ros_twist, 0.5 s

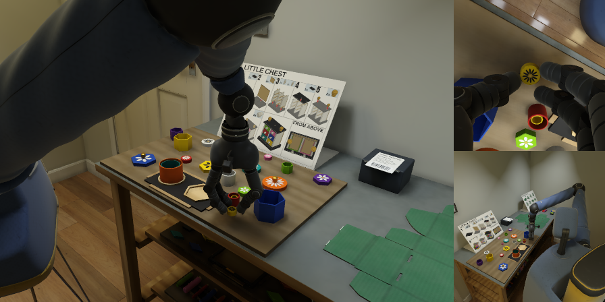R 585 -205 62, 0 1 -100, -79 61 0, 17, tips 0 -21 176, 15 20 178, -15 17 177. Base. Camera 300 -876 545, 33 84 -42, 93 -36 2

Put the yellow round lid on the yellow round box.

twist: {linear: {x: 0.056, y: 0.128, z: 0.030}, angular: {x: 0.00, y: 0.01, z: 0.35}}
gripper: {position: 0.015}
thumb: {thumb_x: 0.000, thumb_y: 0.000, thumb_z: 0.000}
index: {index_x: 0.000, index_y: 0.000, index_z: 0.000}
middle: {middle_x: 0.000, middle_y: 0.000, middle_z: 0.000}
cmd_vel: {linear: {x: 0.000, y: 0.000}, angular: {z: 0.000}}
